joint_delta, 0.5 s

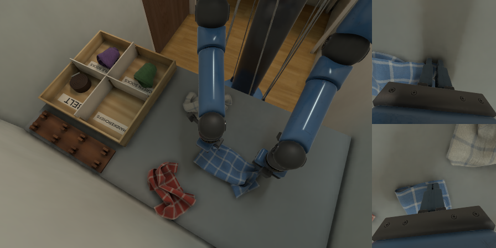R joints -28 18 59 2 -81 -56, 461 -3 30, -7 0 -100, -99 10 7, 2. L joints -1 4 76 0 -80 -5, 450 210 16, 0 0 -100, 11 99 0, 13. Torso joints 787. Base. Camera 665 47 731, -31 -22 -93, -49 87 -4

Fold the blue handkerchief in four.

R500500500500500500498 L507501498500501493516 B500500500
